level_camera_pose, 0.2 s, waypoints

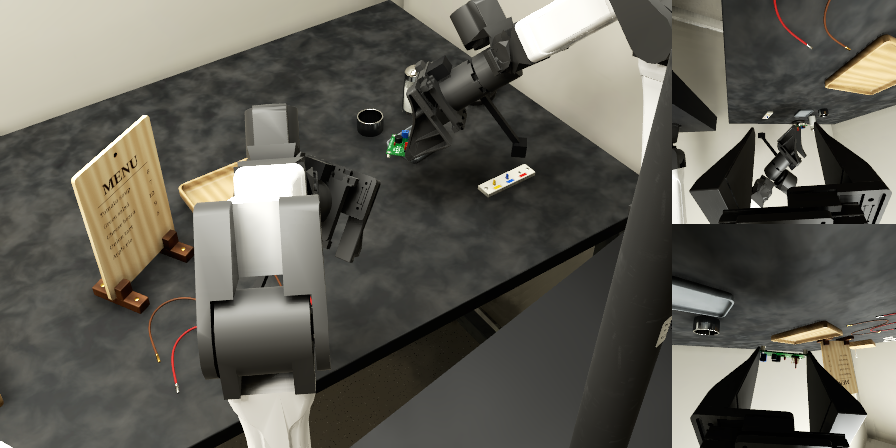R 89 811 1046, -80 60 9, -21 -14 -97, 59. L -38 753 782, 38 67 64, -85 -2 52, 75. Camera 903, -3 68 73, 100 4 0
R522703511420560509479486403059 L490688446538567564415498552075

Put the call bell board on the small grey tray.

R524703519425562524461489408049 L491688446
